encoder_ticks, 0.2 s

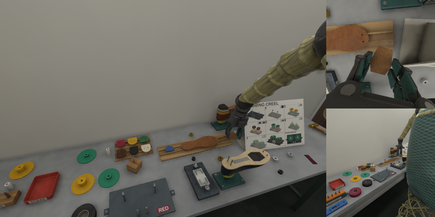R joints 129 20 -3 89 -16 -39 2, 803 -433 116, 0 0 -100, -12 -99 0, 52. Torso joints 688. Base. Camera 140 -2 737, 84 -1 -54, -2 -100 0
3518,2271,2018,3061,1867,1602,2071,52,688,0,0,2048

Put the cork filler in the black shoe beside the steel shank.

3554,2254,1984,3106,1902,1618,2146,43,688,0,0,2048
